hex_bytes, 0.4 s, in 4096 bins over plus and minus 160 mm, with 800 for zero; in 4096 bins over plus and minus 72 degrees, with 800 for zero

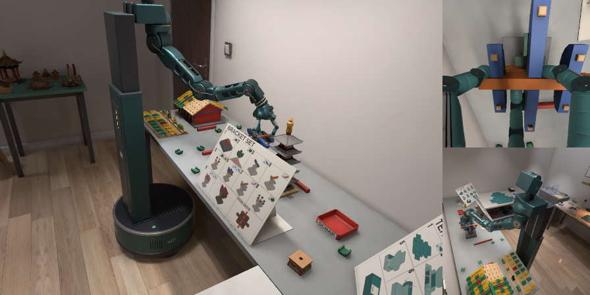R 227 580 1289, 3 100 -6, -99 4 15, 54, tips 0 -51 153, 44 25 152, -5 3 149. Base. Camera 729, 2 45 89, 100 -5 0

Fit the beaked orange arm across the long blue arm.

7FD7FF80A8008008008888007507F588A85880577584F842800800800
